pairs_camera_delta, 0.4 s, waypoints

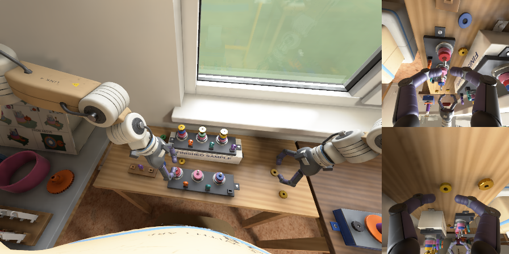R 325 163 575, -40 49 78, -22 77 -60, 35, tips 0 -26 130, 0 25 131. L -53 136 528, 41 56 72, -1 -79 61, 14, tips 0 17 131, 0 -14 131. Base. Camera 583, 0 -61 -79

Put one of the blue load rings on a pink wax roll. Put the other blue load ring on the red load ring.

R: position x=-1 y=-1 z=+0 rotation rx=+0.0 ry=-0.1 rz=-0.2 grip=+1 thumb thumb_x=+0 thumb_y=+0 thumb_z=+0 index index_x=+0 index_y=+1 index_z=+0 | L: position x=-49 y=-14 z=+31 rotation rx=+0.0 ry=-0.6 rz=-0.8 grip=+21 thumb thumb_x=+0 thumb_y=+9 thumb_z=+0 index index_x=+0 index_y=-12 index_z=+0 | base forward=+0 left=+0 turn_left=+0.0
